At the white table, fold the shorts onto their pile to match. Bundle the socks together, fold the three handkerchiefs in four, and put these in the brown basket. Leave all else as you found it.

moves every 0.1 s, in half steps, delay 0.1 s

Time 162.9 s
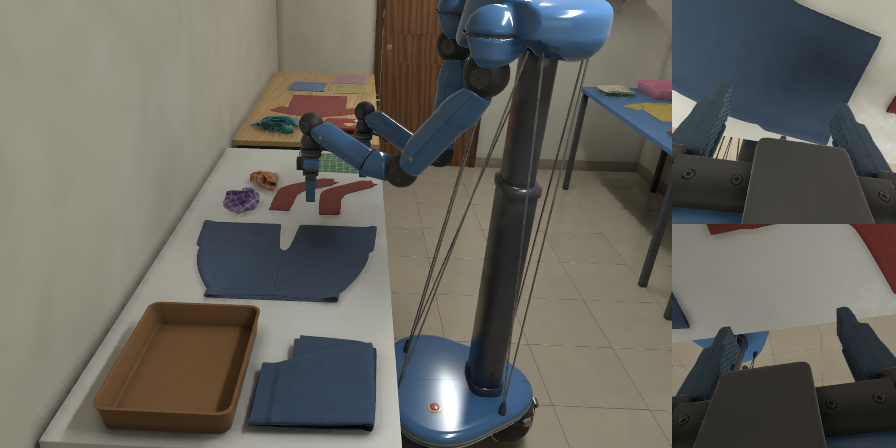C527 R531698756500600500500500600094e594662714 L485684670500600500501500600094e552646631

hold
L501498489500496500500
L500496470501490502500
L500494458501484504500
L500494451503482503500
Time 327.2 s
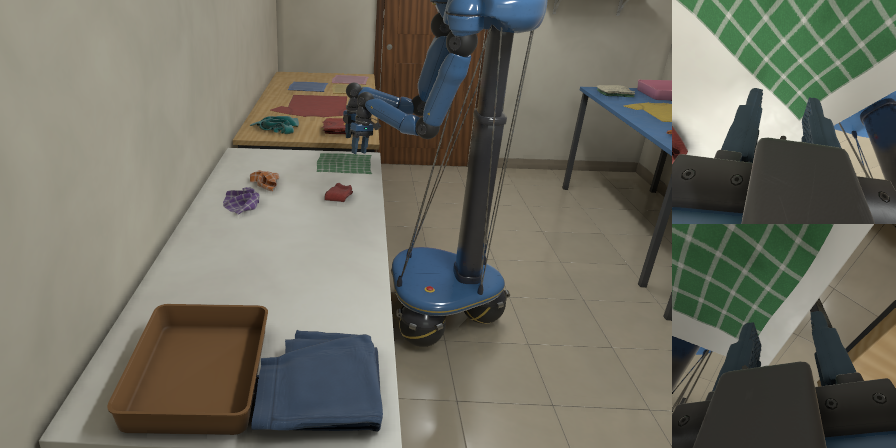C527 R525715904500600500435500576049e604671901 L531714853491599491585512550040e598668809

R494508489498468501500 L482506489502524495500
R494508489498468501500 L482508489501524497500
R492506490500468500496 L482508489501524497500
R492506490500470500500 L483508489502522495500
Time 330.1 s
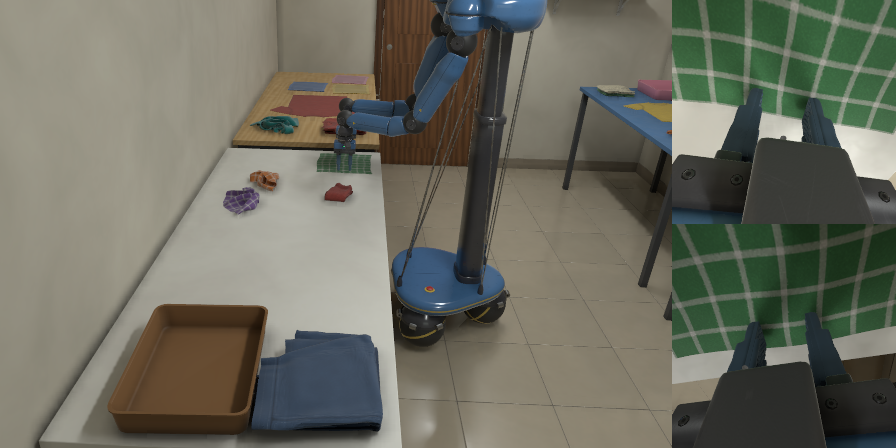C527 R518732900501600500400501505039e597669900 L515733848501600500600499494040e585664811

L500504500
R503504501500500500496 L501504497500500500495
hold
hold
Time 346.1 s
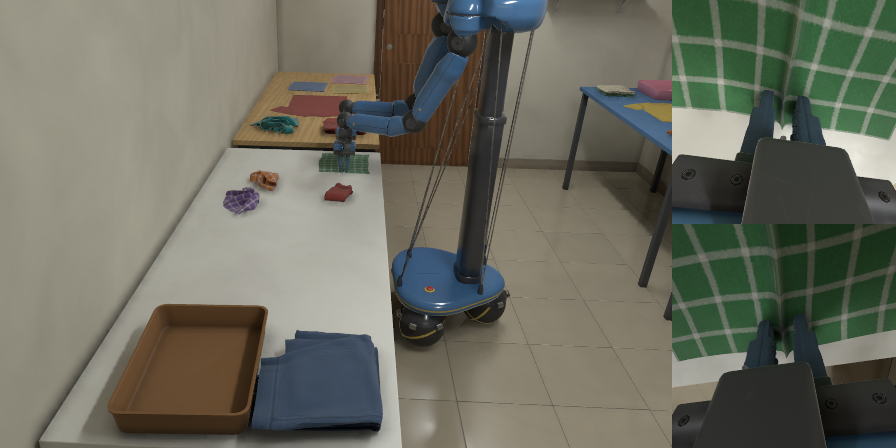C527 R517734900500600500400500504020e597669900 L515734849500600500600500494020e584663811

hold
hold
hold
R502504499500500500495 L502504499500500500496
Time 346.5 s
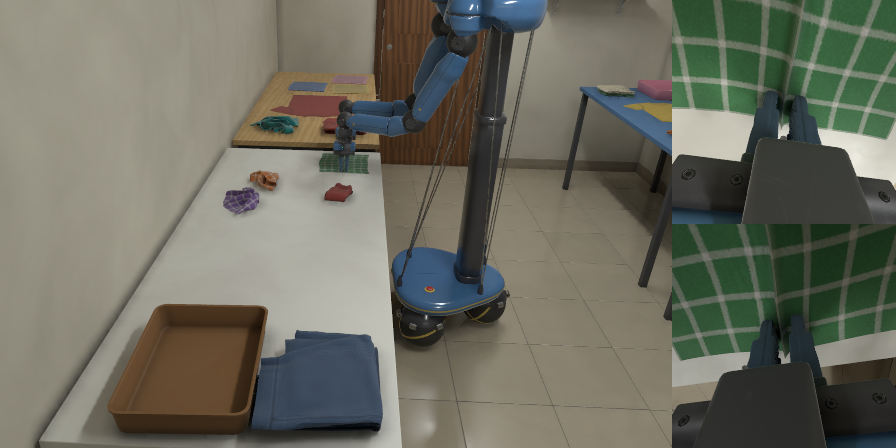C527 R517734900500600500400500504015e597669900 L515734849500600500600500494015e584663811

hold
L501504497500500500497
hold
R500504500500500500497 L499504498500500500497
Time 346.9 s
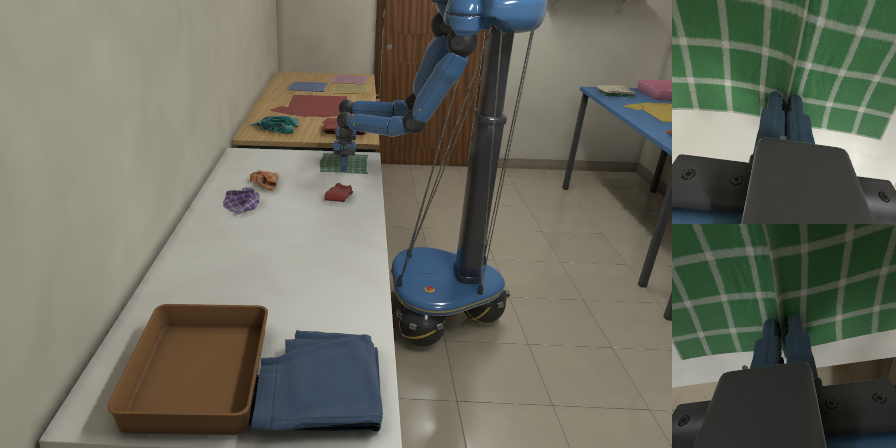C527 R517734900500600501400500504010e597669900 L515734849500600500600500494006e585664811

hold
L500504500499500498505
hold
R500504500499500498495 L499504498500500500495
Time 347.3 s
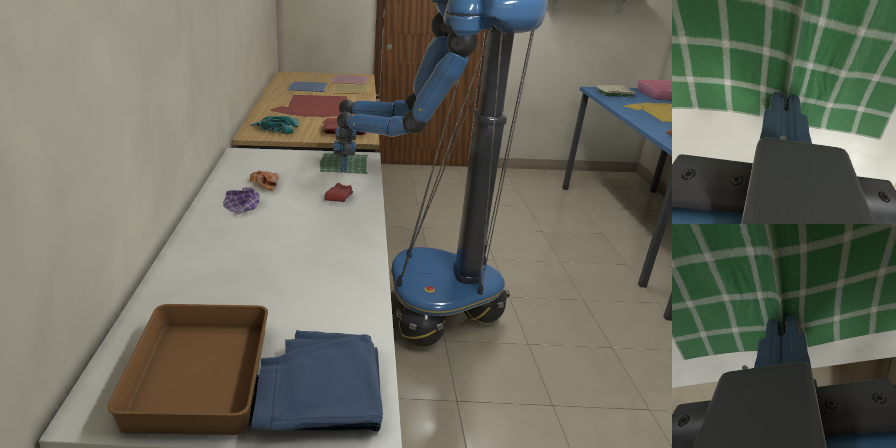C527 R517734900500600501400500504005e597669900 L515734849500600500600500494002e584663811

hold
hold
L502504499
hold
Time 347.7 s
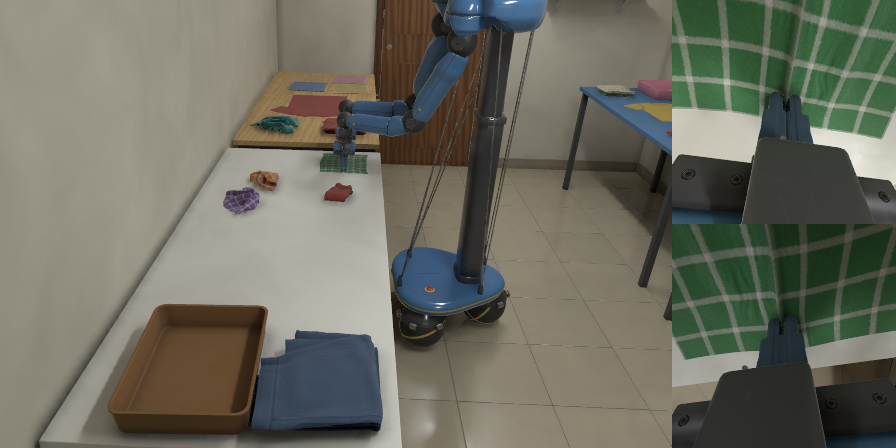C527 R517734900500600500400500504002e597669900 L515734849500600500600500493002e584663811

hold
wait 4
R500488500498500501500 L501488497
R500472500499500503500 L501472497
R501462502 L500462500501498502500
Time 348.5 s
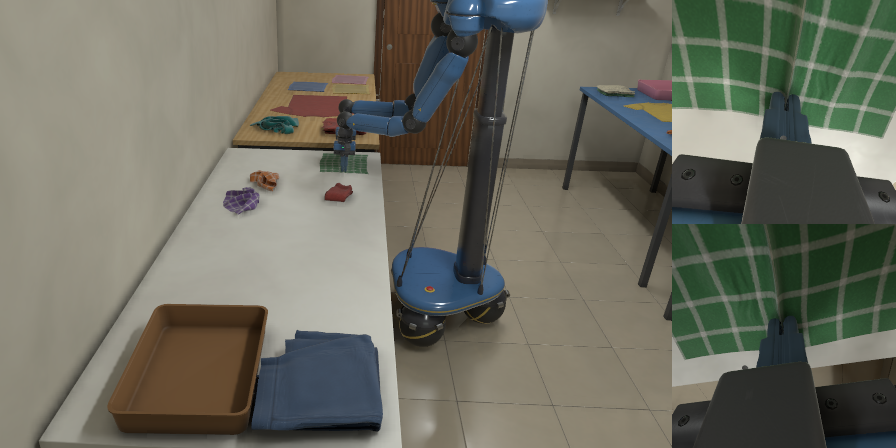C527 R517733900500600500400500504002e597669900 L515733849500600500600500493002e585664811

R503460501501500502500 L500460500
R502456499 L501458497501500504500
R502454499501500502500 L499456498
R500452500501502504500 L499454498499500503500
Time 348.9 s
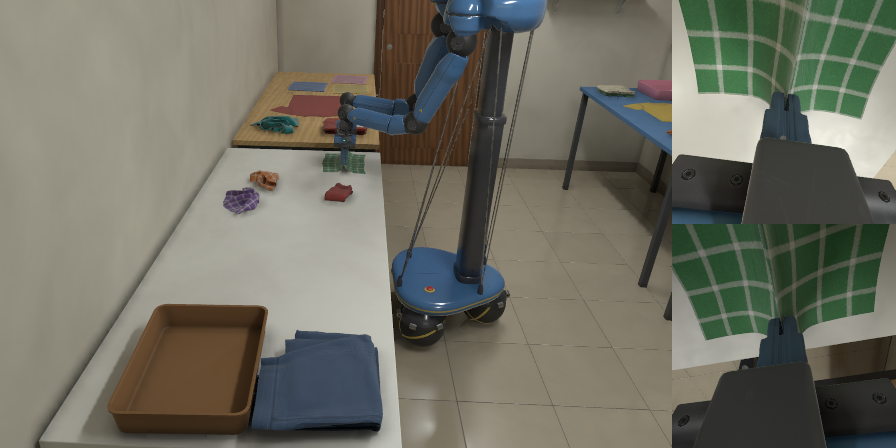C527 R517724901498600500400498504002e598670900 L515724849498600501600502494002e587665810

R500450500 L499450498499498503500
R496448501499500503500 L497450499499498503500
R492448501499500504500 L493448498499500503500
R481450500502500506500 L485448499499500504500
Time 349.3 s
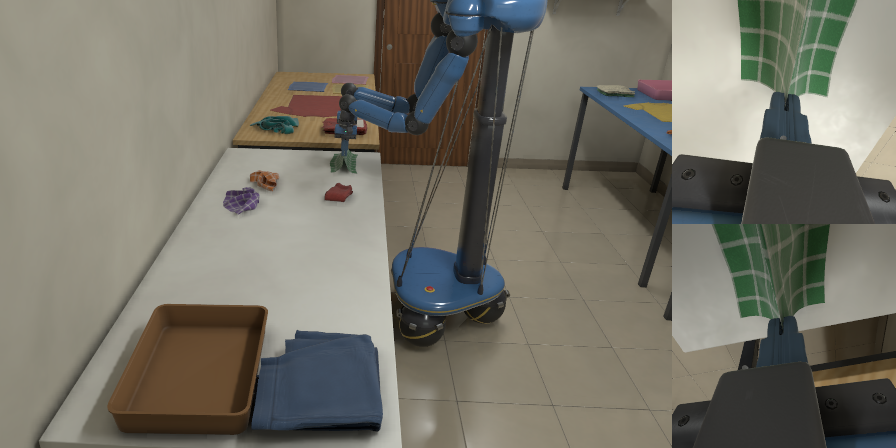C527 R517713900496600500400496505002e598670900 L515713848496600500600504495002e587665810

R470452500500500506500 L474452498500498506500
R461462498500498506500 L463462498501498508500
R455474498500498506500 L457472498501500508500
R451484500500500506500 L453484497500500506500
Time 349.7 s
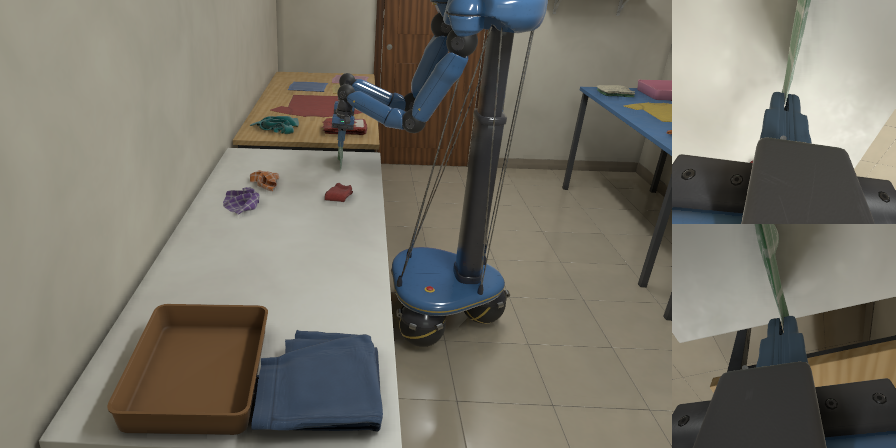C527 R511703900491600500401491504002e593668900 L509703848491600501600509496002e583663811

R449494500500500506500 L451492498500498506500
R451500500502498506500 L453498497
R455502498502498506500 L455502498499500504500
R457502498 L457502498500500506500
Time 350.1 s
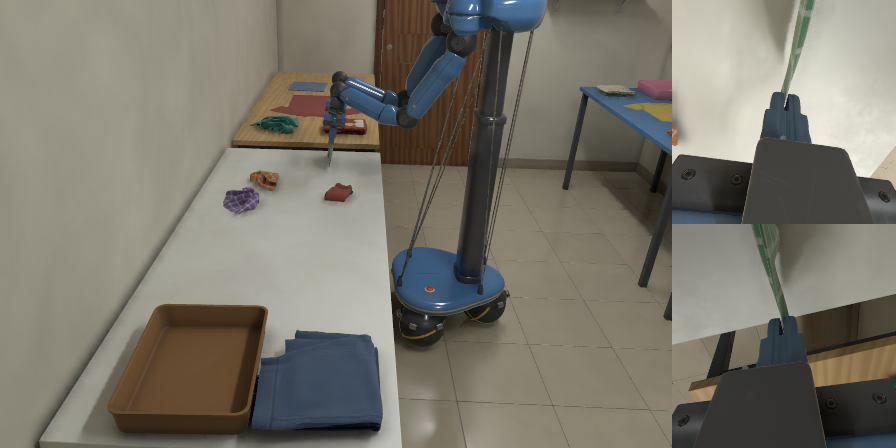C527 R500701900487599500401487504002e585665900 L499701848487599501599513496002e577659813

R460502499499500504500 L461502497500498506500
R462502500499500504500 L463502498499498504500
R466502501501498504500 L466502499
R479500501501498504500 L480500498499500503500
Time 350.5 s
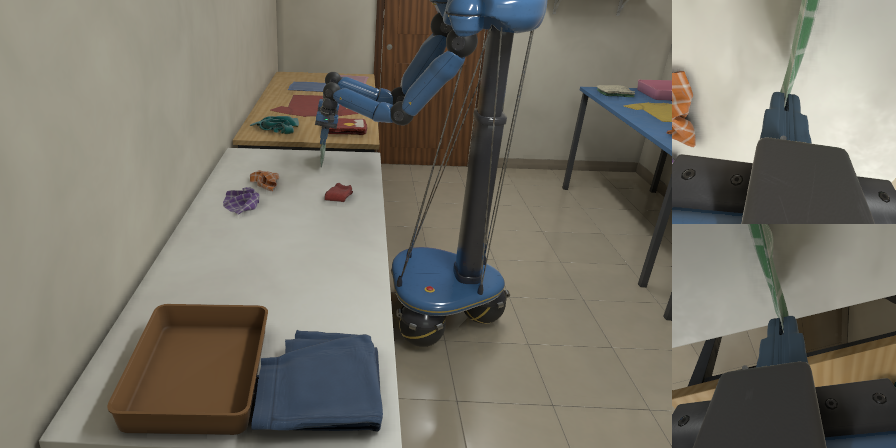C527 R491701900484599500401484503002e578662900 L490701847484599501599516497002e571655814

R494500500501500502500 L496500499
L502500499
hold
hold
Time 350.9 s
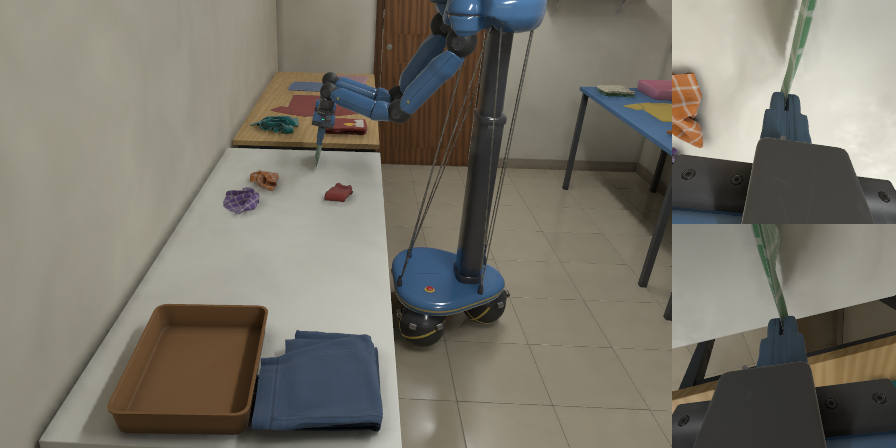C527 R488702900483599500401483503002e576661900 L487702847483599500598517497002e569654815

hold
hold
hold
hold
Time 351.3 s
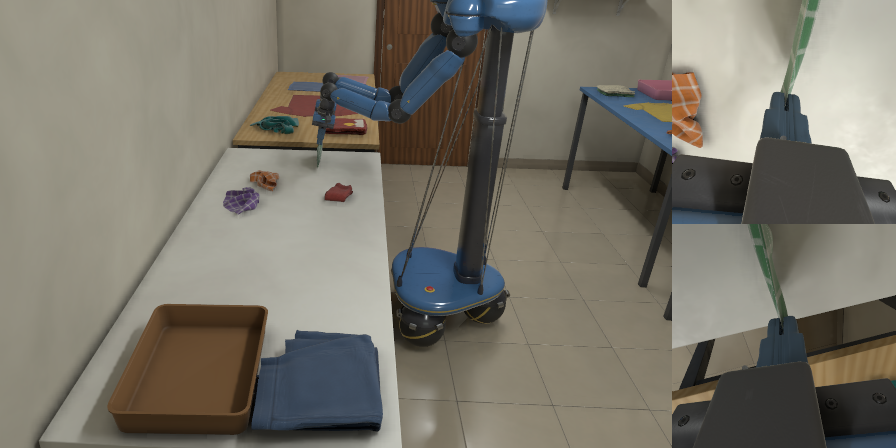C527 R488702900483599500402483503002e576661900 L487702847483599500598517497002e569654815

hold
hold
hold
hold
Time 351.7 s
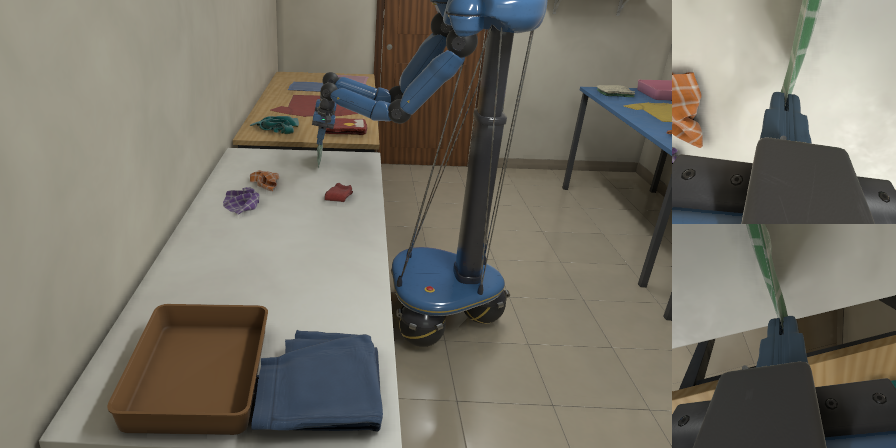C527 R488702900483599500402483503002e576661900 L487702847483599500598517497002e569654815

hold
hold
hold
hold
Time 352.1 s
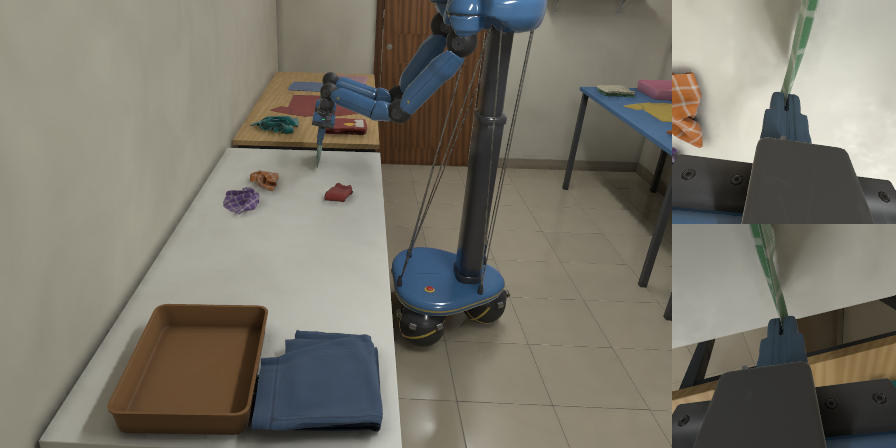C527 R488702900483599500401483503002e576661900 L487702847483599500598517497002e569654815

hold
hold
hold
hold
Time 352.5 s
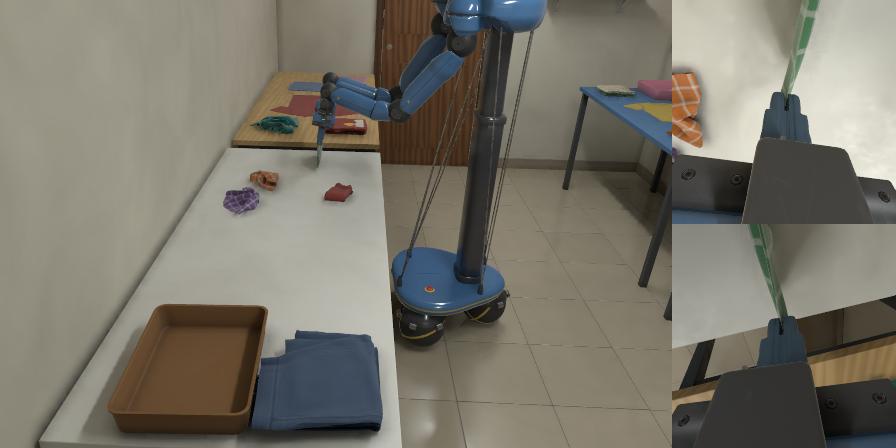C527 R488702900483599500401483503002e576661900 L487702847483599500598517497002e569654815

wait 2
R506506500501500502500 L506506500501500502500
R513514500501500504500 L512514498501500504500
R515518501500500506500 L515518499500500506500
R515516501500500506500 L515518499500500506500
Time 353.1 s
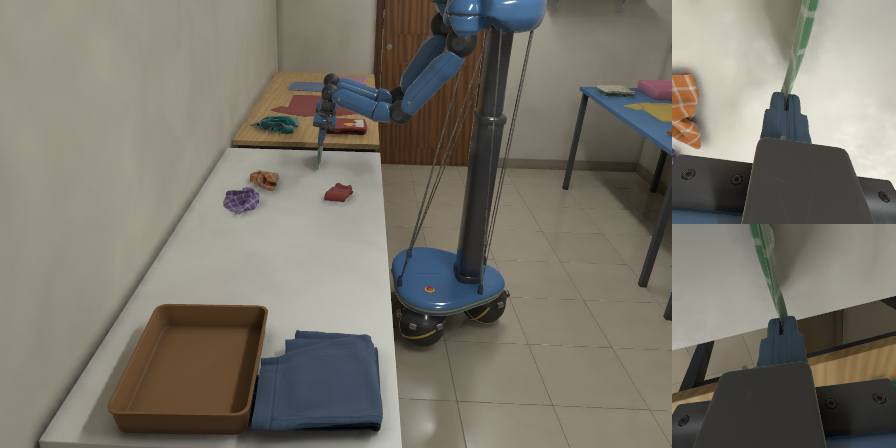C527 R490703899482598501402482503002e579662900 L488703847482598501598518497002e571656814

R517518500500500506500 L516518499500500506500
R516516499500500506500 L516516499500500506500
R519514500501500508500 L518516498499500509500
R523514500502500512500 L523512499500500513500
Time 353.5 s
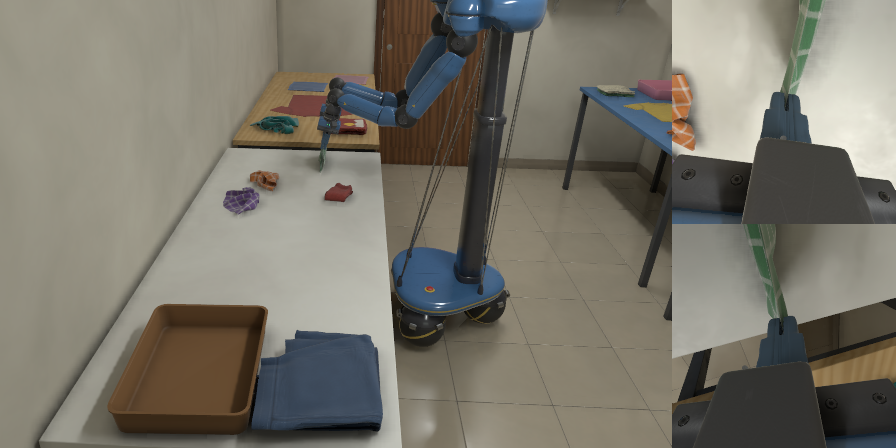C527 R493707899477597500403477503002e585665900 L492707847477597501597523497002e577659813

R525512500501500515500 L525512500501500515500
R527510499501500515500 L527512499501498515500
R527512499501500515500 L529510499501498515500
R527514499501500516500 L529512499499500515500
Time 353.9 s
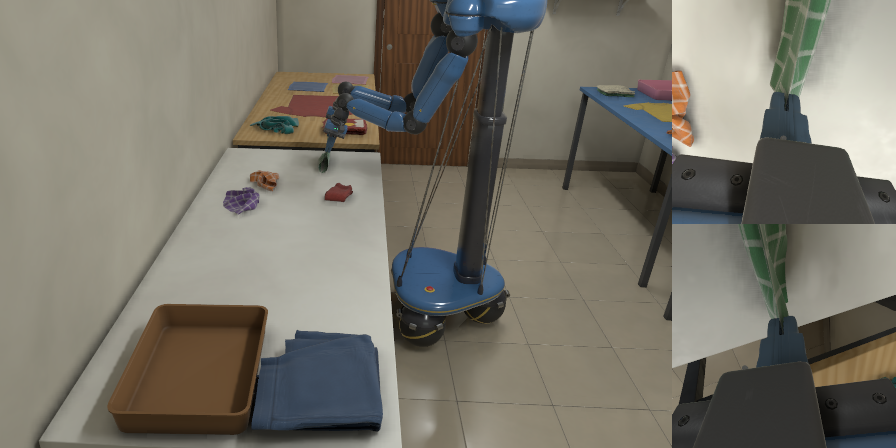C527 R498710899468595501405468502002e596669900 L497710847467594501594533498002e586665810

R528514501501500516500 L527514499499500515500
R530516500501500516500 L527516499501500516500
R530518500499500515500 L529518499501500516500
R527520499499500515500 L529520499499500515500
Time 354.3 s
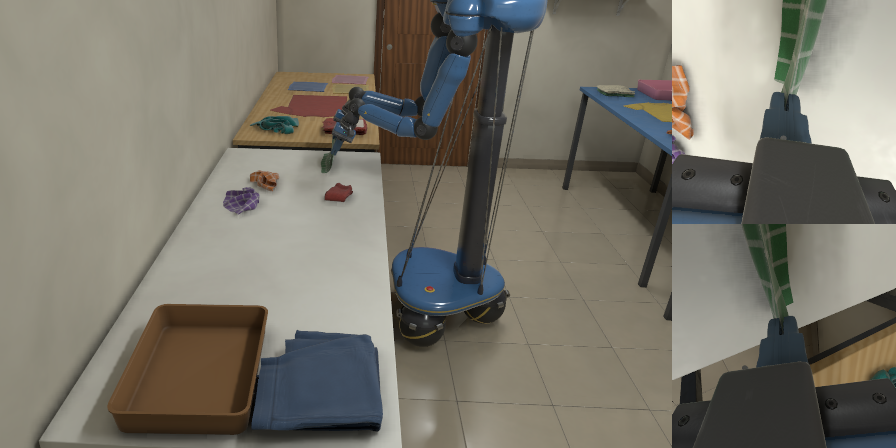C527 R505713899456590501410456502002e609672900 L503713847456590502590544498002e597669806

R527520499501500516500 L527520499499500515500
R527520499501500516500 L527522497501500516500
R525522500501500515500 L527522497501500516500
R525522500501502515500 L527520499501500515500
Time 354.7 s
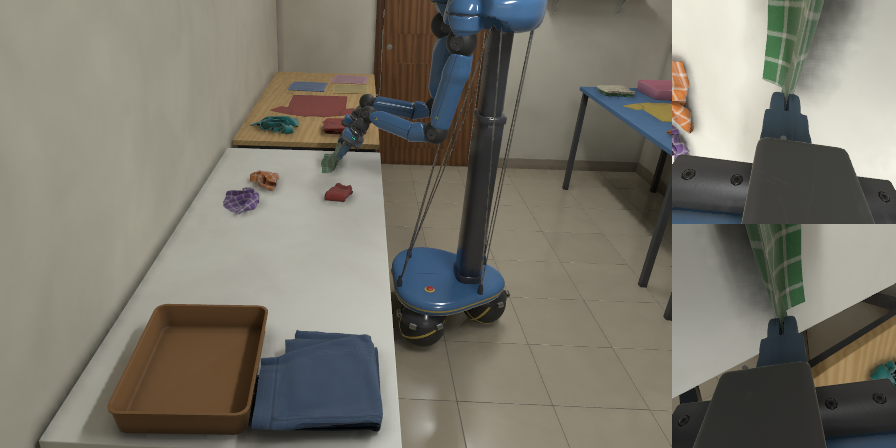C527 R511718899446584501416446502002e622673900 L509718847446584502584554498002e607671801

R527520499501502515500 L525520500501500515500
R525520500501500515500 L525520500499500515500
R523518500501500515500 L525518498498500513500
R523518500501500515500 L523518499500500513500
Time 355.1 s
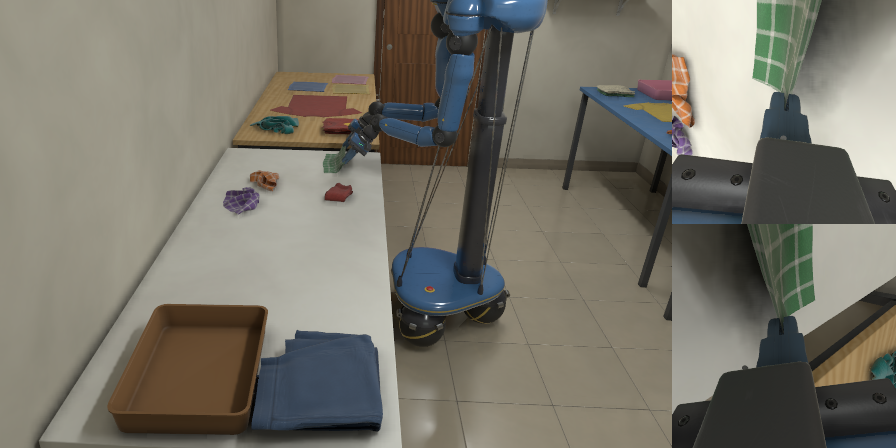C527 R516723899437578502422437502002e633672901 L515723847436577502577564498002e615672796

R523518500500500513500 L521518499502500512500
R521516499500500513500 L521516499500500513500
R519516500499500511500 L520514497499500511500
R519516500501500510500 L519514500499500511500
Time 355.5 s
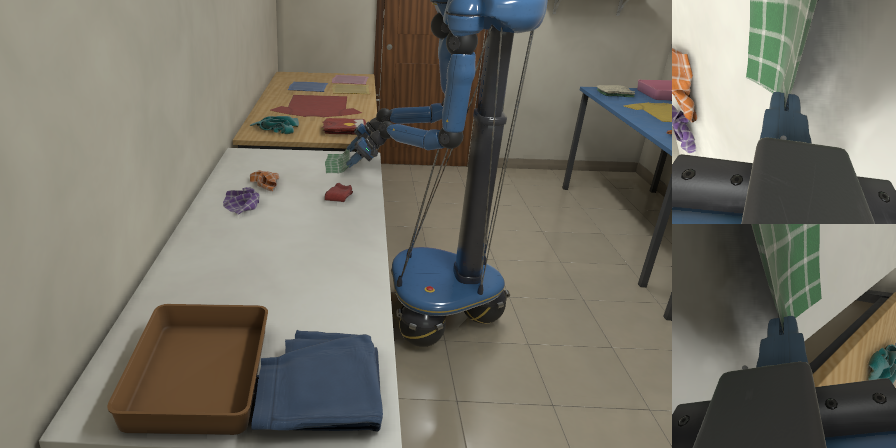C527 R521726899429571502429429502002e641670901 L520727847429571502571571498002e620673792

R519514500501500510500 L519514500499500511500
R519514500499500511500 L518514498501500510500
R517510500499500511500 L516512499501500510500
R517510500501500508500 L516512499501500508500
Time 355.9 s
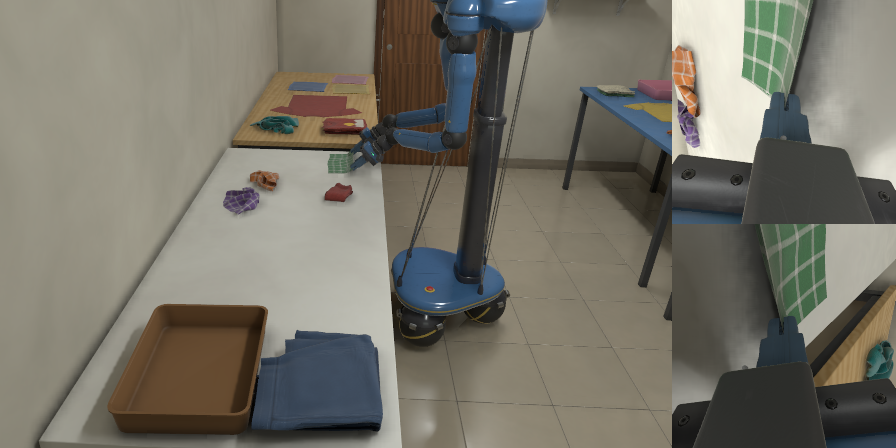C527 R525730898424565502435424502002e646669902 L524730846424565502565576498002e623672789

R511506501 L510508499499500504500
R503502501501500502500
hold
hold
